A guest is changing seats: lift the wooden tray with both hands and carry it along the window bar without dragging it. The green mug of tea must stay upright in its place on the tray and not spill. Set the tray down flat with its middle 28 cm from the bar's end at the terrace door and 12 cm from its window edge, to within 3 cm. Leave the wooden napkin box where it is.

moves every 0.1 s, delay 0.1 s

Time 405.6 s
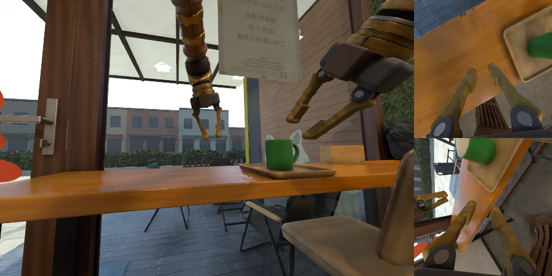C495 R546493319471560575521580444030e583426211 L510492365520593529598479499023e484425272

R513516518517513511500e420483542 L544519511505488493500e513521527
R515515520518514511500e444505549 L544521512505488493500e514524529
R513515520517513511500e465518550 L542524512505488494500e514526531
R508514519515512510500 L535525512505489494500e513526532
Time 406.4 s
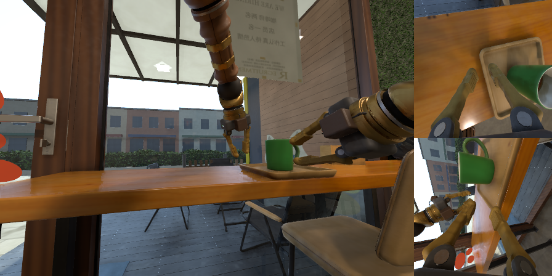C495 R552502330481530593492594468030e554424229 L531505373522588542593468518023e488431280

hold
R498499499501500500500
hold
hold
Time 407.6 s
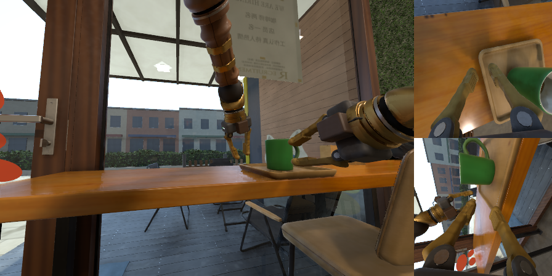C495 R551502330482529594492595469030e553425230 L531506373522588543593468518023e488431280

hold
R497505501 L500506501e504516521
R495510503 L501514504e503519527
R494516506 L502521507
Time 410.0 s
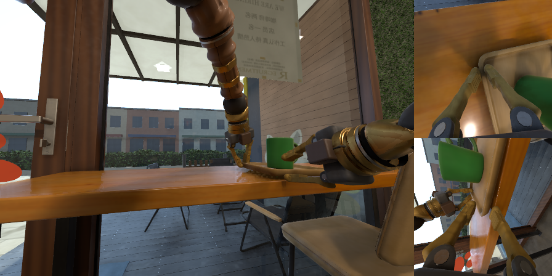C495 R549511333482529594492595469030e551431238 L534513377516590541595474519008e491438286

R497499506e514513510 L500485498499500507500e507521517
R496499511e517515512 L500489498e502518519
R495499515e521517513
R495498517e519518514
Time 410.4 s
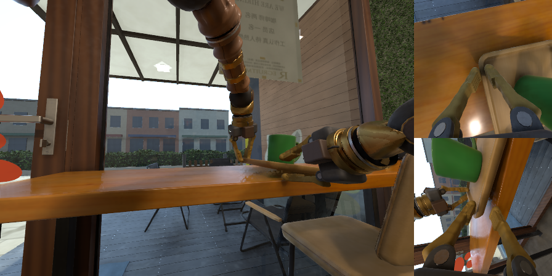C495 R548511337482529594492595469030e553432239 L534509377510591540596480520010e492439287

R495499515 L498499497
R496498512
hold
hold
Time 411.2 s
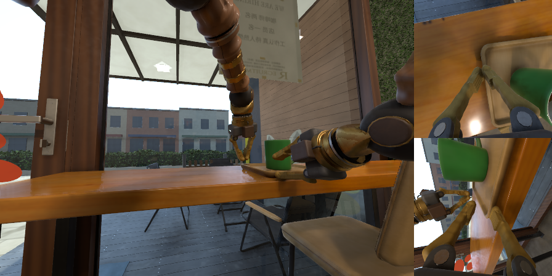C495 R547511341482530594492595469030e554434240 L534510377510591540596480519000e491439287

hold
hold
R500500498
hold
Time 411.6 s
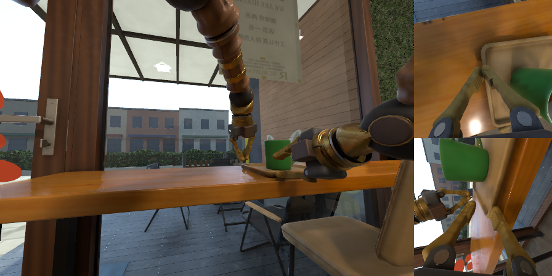C495 R547511341482529594492595469030e554434240 L534510377510591540596480519000e491439287

L499500499500501499523
R499500496501498500500 L499500502501503496500
R499499495502497500500 L499501505501505494500
R500500494502496500500 L499502508501507492500
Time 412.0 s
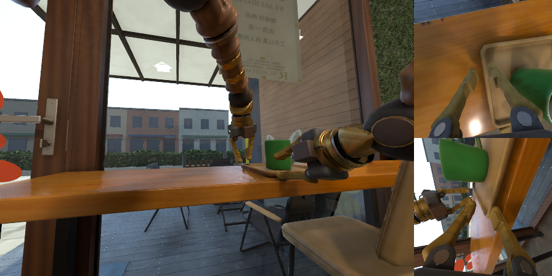C495 R548511341480529594492595469030e555434240 L534510378514590540596478517023e490438288

R501500494502496501500 L500502508501507492500
R501500493502496501500 L500501509502507492500
R500500494502497501500 L501504508502506493500
L502510507
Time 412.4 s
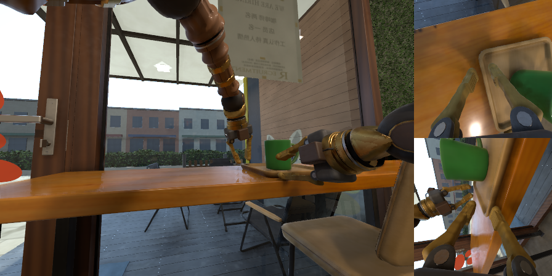C495 R549512339476526594493595471030e559435240 L535511381524588540595470509023e485437292

R499499497501499500500 L502515506
L503516504
L502513502500500499495
L501509500
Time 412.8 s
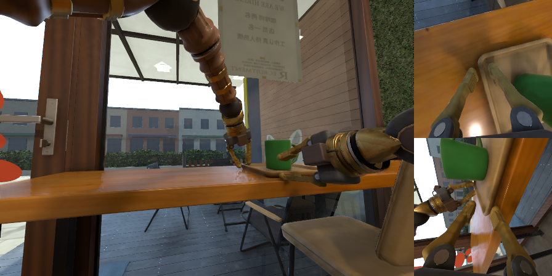C495 R549512339476526594493596472030e560435240 L536516384527588540594468508022e484440296

R498499499 L499506499
hold
hold
hold
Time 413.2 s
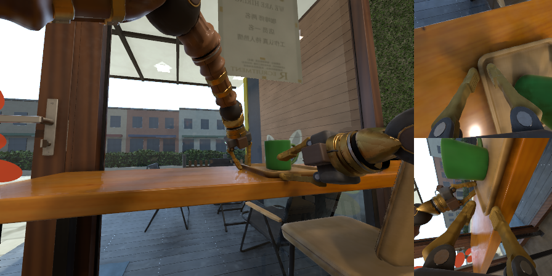C495 R549512339476526594493596472030e560435240 L536517384527587540594467508018e485440296

L499503498500500500482
hold
hold
hold
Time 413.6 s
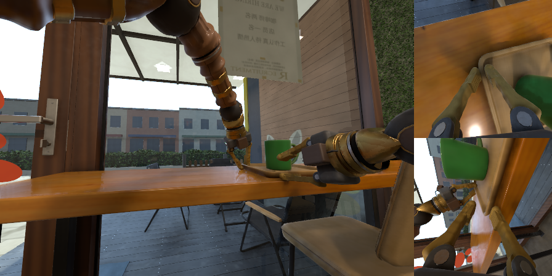C495 R549512339476526594493596472030e560435240 L536517384527587540594467508009e485441296

hold
hold
hold
hold
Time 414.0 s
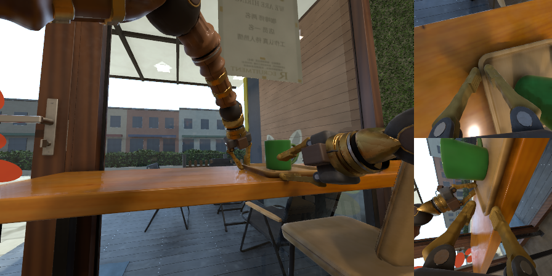C495 R549512339476526594493596472030e560435240 L536517384527587540594467509008e485441296

hold
hold
R499499499
hold
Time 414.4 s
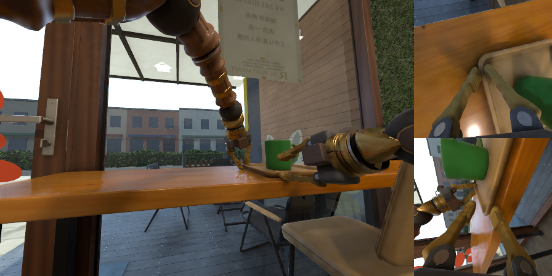C495 R549512339476526594493596472030e560435240 L536517384527587540594467509008e485440296

hold
R500499499500499500500 L499498498500500502500
R500499498500498500500 L499495498500500503500
L500489498500500506500
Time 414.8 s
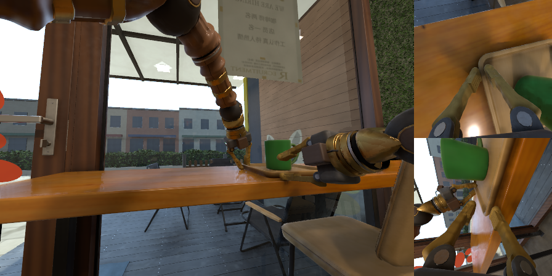C495 R549512339475526593493596472030e561435240 L536517384526588540594467510008e485441296

L500484498500500508500
R498499498 L500481497500500510500
R498499499 L500482497500500510500
R498499500 L500486497
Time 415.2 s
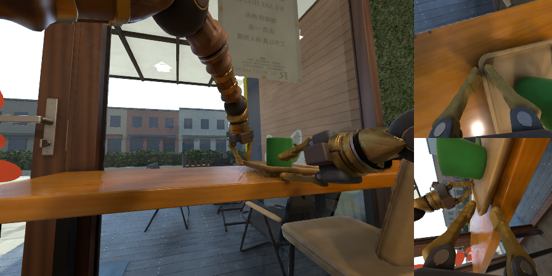C495 R549512339474526593494596472030e561435240 L537512384518590539597477510008e489443295

R497499501 L499490496500501505500
hold
R497499500
L498498497
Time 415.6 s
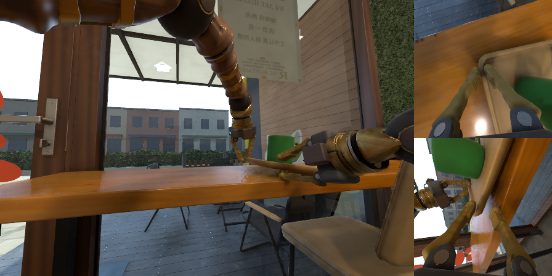C495 R549512340474526593494596472030e561435240 L537510384514591539598481511008e490444294

hold
hold
hold
hold
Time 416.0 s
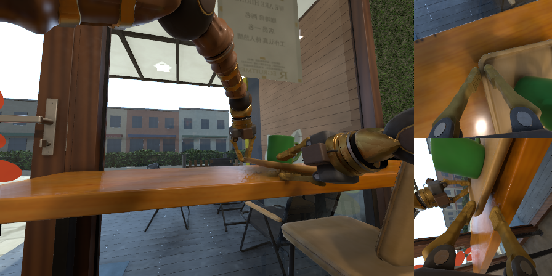C495 R549512340474526593494596472030e561435240 L537510384514591539598481510008e490444294

hold
hold
hold
R497499502
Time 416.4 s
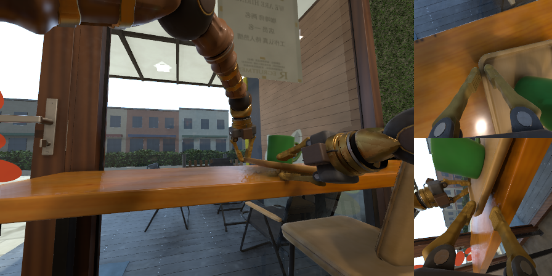C495 R549512340474526593494596472030e561435240 L537510384514591539598481510008e490444294

R495498507
R493498513
R492498516
R493498515
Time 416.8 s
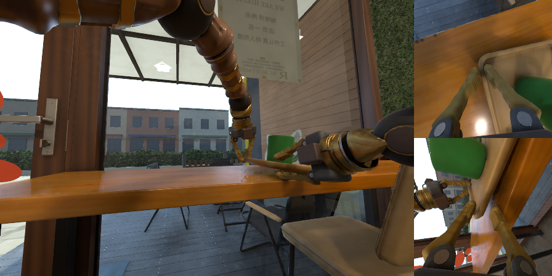C495 R548512344474526593494596472030e560437242 L537510384514591539598481510008e490444294

R495498511
hold
hold
R498498498
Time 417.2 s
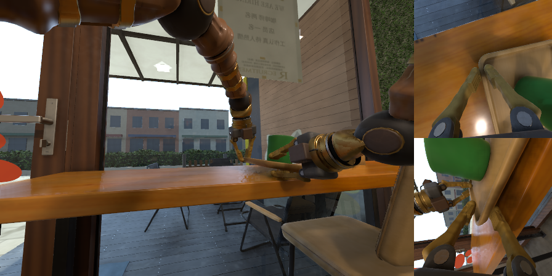C495 R547511347474526593494596472030e559438243 L537510384514591539598481510008e490444294

hold
R498498498500500500470
hold
hold
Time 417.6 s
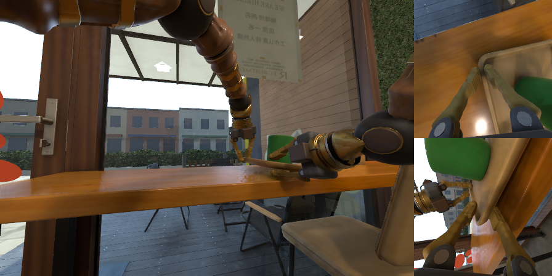C495 R547512347474527593494595471011e559438243 L537510384514591539598481510008e490444294

hold
hold
hold
R498497498502499498500 L497500496501500499500
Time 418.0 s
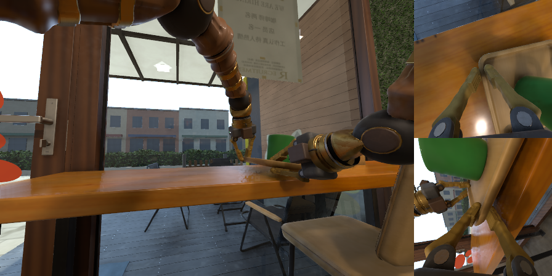C495 R547512347474528593493595469010e559438243 L537510384514591539598481510008e490444294

R498499497503499496500 L497500496501500497500
R497499497504499493500 L497500496501500494500
R497496497504500489500e495508508 L497497497502501490500
R496493497504500487500e496506506 L496495498502501489500
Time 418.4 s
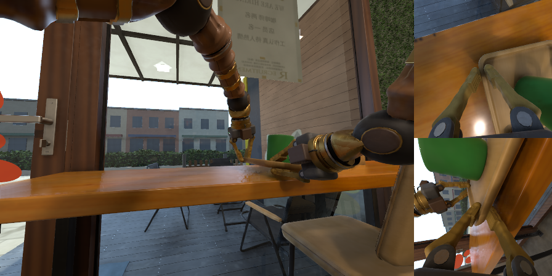C495 R546512346475528593497595470010e557438243 L537510384519590540596475510008e488441293

R497492497503500487500e499506505 L496494498501501491500
R498493497503500490500e502507506
R499495498503499493500 L497497498500500497500
hold
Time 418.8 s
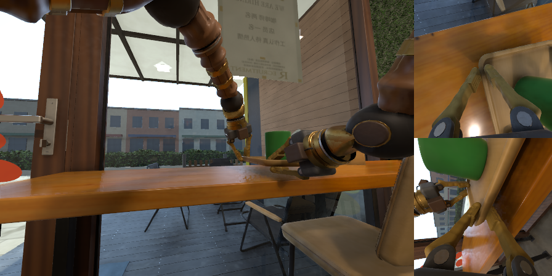C495 R546511346479530593507595471010e555436242 L536510384526588540594467510008e484438294

hold
hold
hold
R499497497e515513507
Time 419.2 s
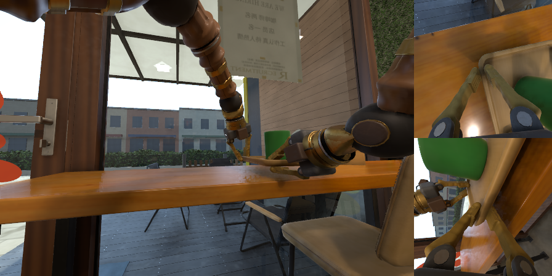C495 R546511346478530593508595471010e555436242 L536510384527587541594467510008e484438294

Re528515505
Re540519503
Re548522502
Re550526501
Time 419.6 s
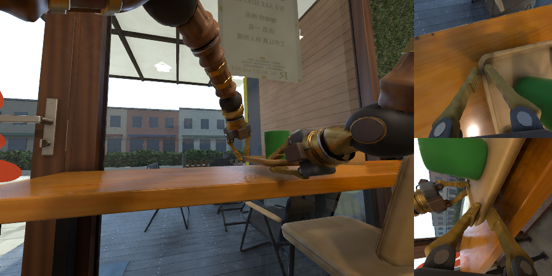C495 R546511346479530593508595471010e563437241 L536509384527587540594467510008e484438294

R497497496e542525502 L495498497500500501500
R493497495502498498500 L490499495500499501500
R485497493502495498500 L480498493501497501500
R476496491502493498500 L468498490500495500500
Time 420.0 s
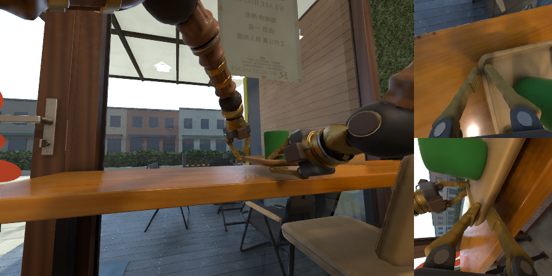C495 R545511346477530593509595471010e571440240 L534509383526588541594467512008e483437293

R466497488503491498500 L456498486501493500500
R458497485502489498500 L445499482500491501500
R451497484502487499500e504514509 L436499480500489501500
R447497484502486499500e504515510 L431499478499487501500
